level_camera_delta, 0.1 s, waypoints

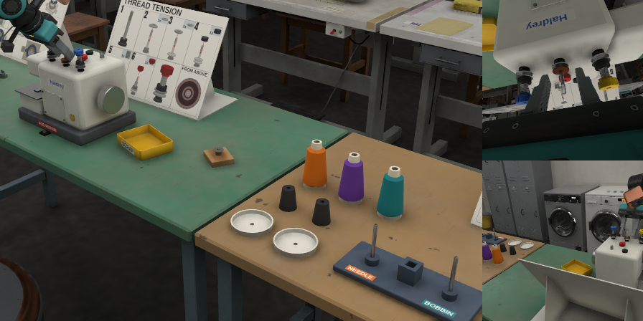R -464 593 1695, 40 78 48, -77 0 64, 40. Camera 819, 0 47 88, 100 0 0

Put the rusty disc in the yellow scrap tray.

R501505501498500501460
